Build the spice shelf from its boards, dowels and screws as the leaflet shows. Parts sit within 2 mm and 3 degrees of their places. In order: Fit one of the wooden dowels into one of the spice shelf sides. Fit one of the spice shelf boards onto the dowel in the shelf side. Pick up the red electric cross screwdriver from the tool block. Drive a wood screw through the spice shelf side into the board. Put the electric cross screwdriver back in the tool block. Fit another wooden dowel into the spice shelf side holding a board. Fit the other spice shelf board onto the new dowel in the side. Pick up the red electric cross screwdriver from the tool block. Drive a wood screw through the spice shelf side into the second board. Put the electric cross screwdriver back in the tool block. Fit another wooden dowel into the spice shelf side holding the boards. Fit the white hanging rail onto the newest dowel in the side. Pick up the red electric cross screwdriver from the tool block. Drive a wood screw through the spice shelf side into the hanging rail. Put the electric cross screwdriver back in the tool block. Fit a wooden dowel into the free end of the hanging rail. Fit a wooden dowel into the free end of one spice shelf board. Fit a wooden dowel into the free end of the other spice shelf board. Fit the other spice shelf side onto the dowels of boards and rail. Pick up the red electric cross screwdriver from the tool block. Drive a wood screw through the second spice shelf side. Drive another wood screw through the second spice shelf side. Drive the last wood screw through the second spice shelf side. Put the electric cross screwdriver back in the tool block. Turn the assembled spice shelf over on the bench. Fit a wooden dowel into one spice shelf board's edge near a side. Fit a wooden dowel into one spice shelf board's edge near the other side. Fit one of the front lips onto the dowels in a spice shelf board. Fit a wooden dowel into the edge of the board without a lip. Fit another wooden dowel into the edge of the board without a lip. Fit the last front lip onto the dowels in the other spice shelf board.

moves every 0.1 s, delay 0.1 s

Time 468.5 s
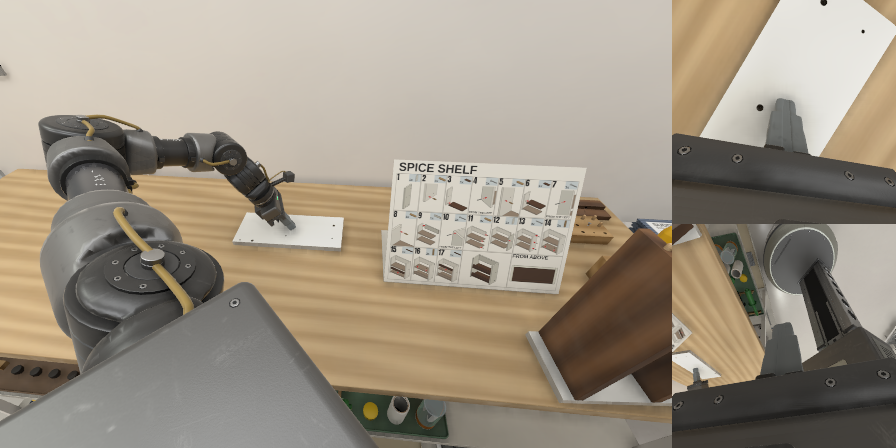C542 R587569250465594501498500400000e621501185 L464643403543590513526501403000e397555354 E549542

L483508474e484497485
L485508475
L485508476
L486508478
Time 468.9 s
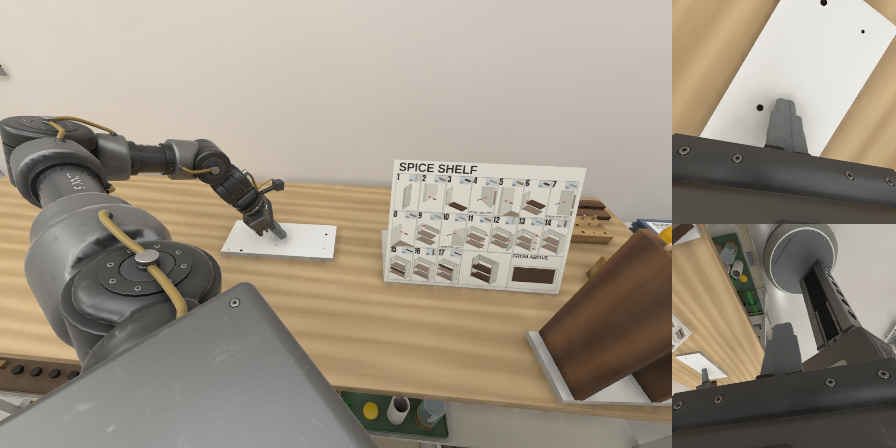C542 R587569250465594501498500400000e621501184 L458643393543590513526501403000e389552346 E549542

L489508483
L492508488
hold
hold
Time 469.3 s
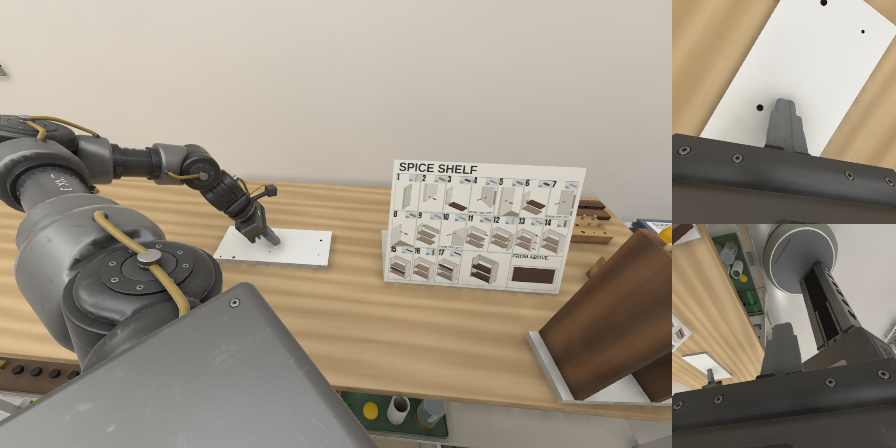C542 R587569250465594501498500400000e621501185 L456643389543590513526501403000e386551343 E549542

hold
E493500
E471500
E438500
E405500
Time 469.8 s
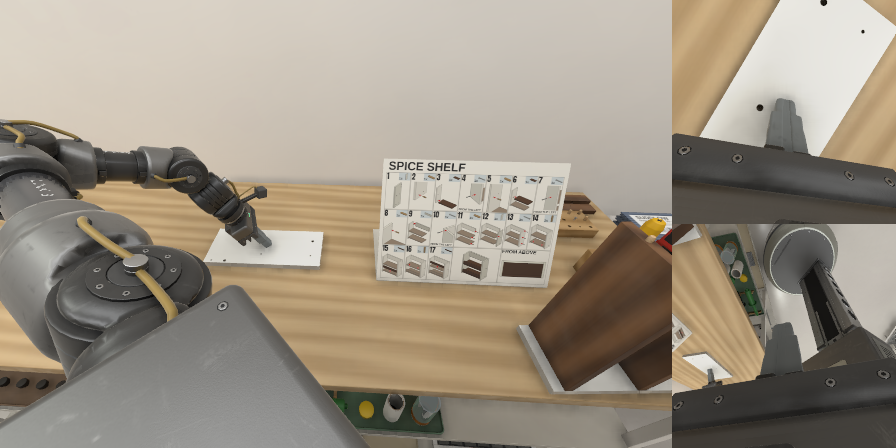C542 R584569259465594497508500400000e625501198 L439643383541590517536501407000e375551330 E543542

E379500
E366500
E369500
E386500
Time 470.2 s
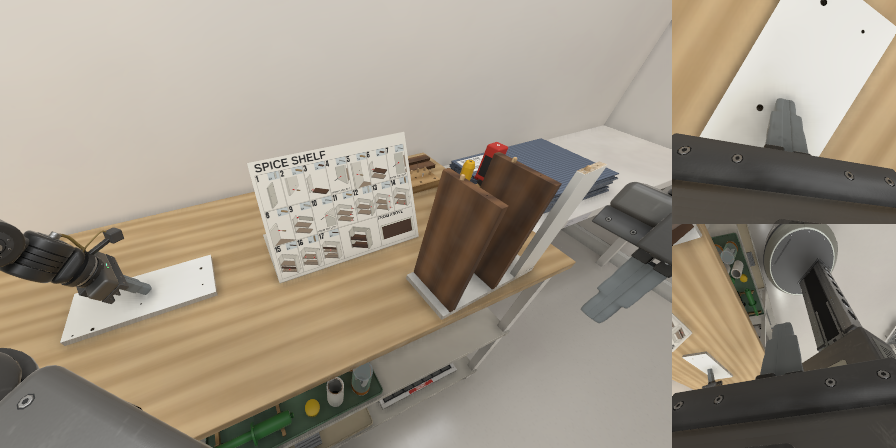C542 R561569295470594482553500415000e626501259 L376643340529590534574501433000e342551264 E517542

L499508496 E416501
hold
hold
hold
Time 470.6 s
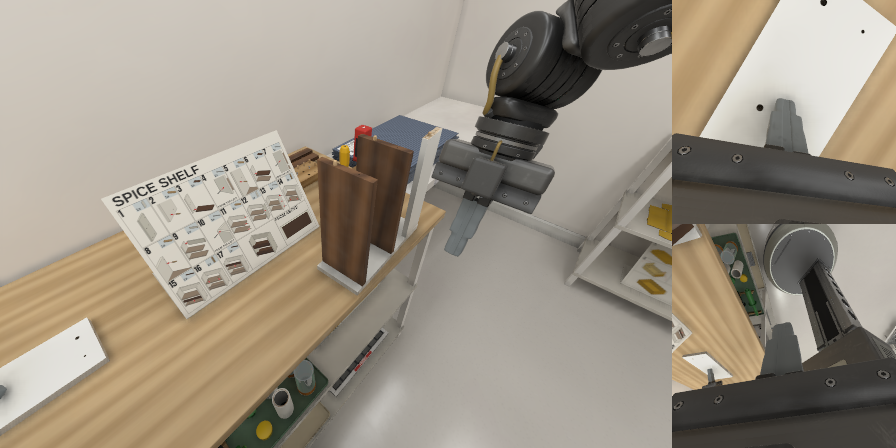C542 R534569313478594473579500439000e607501302 L344642290515590542593501463000e340551207 E496542

hold
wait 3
L500507497
L500504497
L500500498499500500500
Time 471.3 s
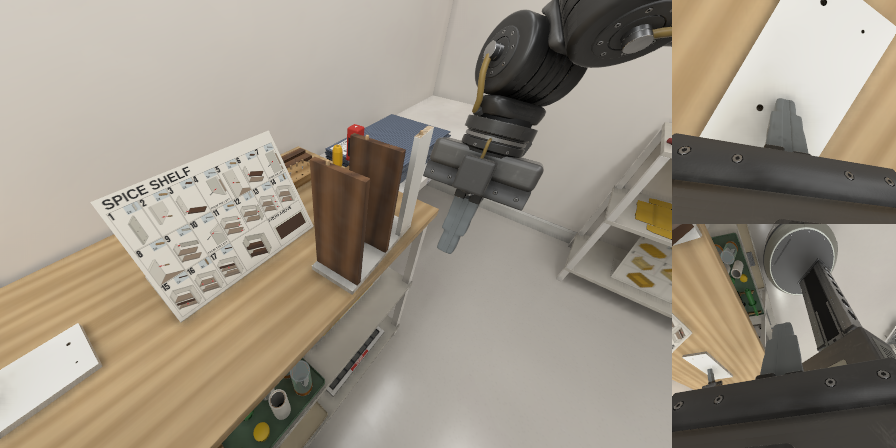C542 R533569313479594472579500439000e606501303 L344642289515590542593501464000e340550206 E496542

L500494499500500500500
L500486501501500500500
L501481502
L501483501
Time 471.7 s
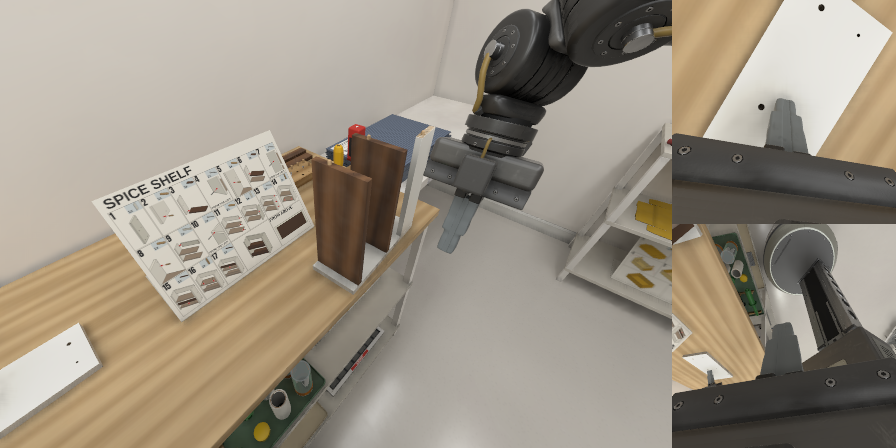C542 R534569313479594472579500439000e607501302 L345639289515589542593501464000e341550204 E496542

L501488501
hold
hold
hold
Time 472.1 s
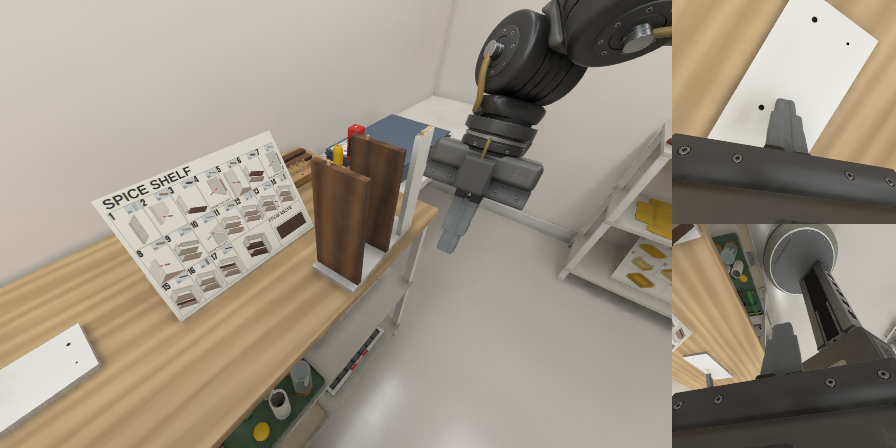C542 R533569313479594472579500439000e607501302 L345635289515590542593501464000e341549203 E496542

hold
hold
B500500504
B499500512
B499500522
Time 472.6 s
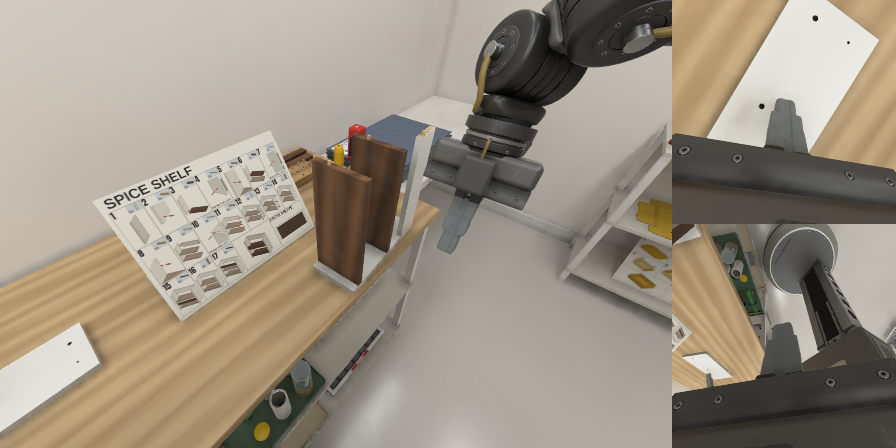C542 R533569313479594472579500439000e607501302 L345635289515590542593501464000e341549204 E496542

L499500498 B498500531
B498500539
R499500500 B497500546
B497500553
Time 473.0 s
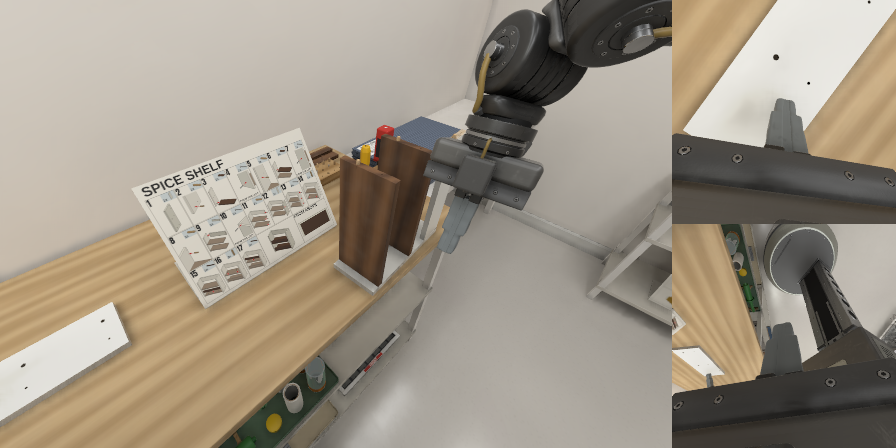C542 R533569313479594472579500439000e607501303 L345635289515590542593501464000e341549203 E496542

L499500499 B496500560
B496500565
B496500570
B496500575
